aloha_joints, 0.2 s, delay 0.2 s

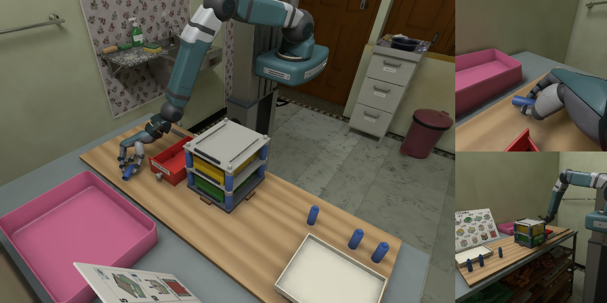R joints 109 66 88 -28 56, -136 -669 876, 33 -59 -74, -87 -49 0, 9, tips 15 29 124, 15 62 126, 6 44 71. Torso joints 739. Base. Camera 519 -990 1486, -48 62 -63, 78 62 2
[1.908, 1.158, 1.540, -0.491, 0.982, 0.09, 0.015, 0.029, 0.124, 0.015, 0.062, 0.126, 0.006, 0.044, 0.071, 0.739, 0.000, 0.000, 0.000]

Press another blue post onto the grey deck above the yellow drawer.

[1.908, 1.098, 1.556, -0.415, 0.920, 0.05, 0.015, 0.032, 0.125, 0.016, 0.059, 0.126, 0.006, 0.044, 0.071, 0.739, 0.000, 0.000, 0.000]
